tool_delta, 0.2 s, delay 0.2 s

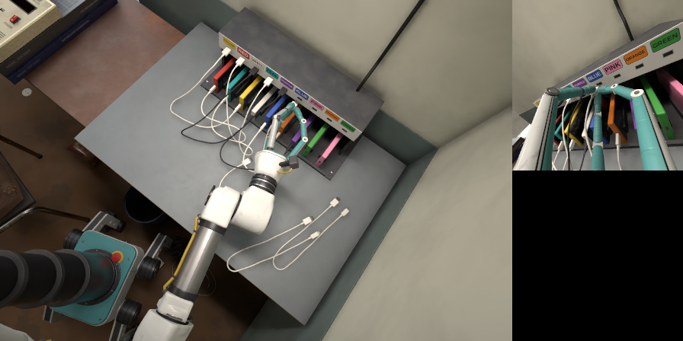R 150 695 389, 36 6 93, 42 88 -22, 4, tips 0 -11 198, 5 4 197, -6 4 198. Base. Camera 841, 8 95 31, 100 -8 0

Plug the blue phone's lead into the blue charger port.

R502502506500501503496t500509497i491494496m510493495 B500500500
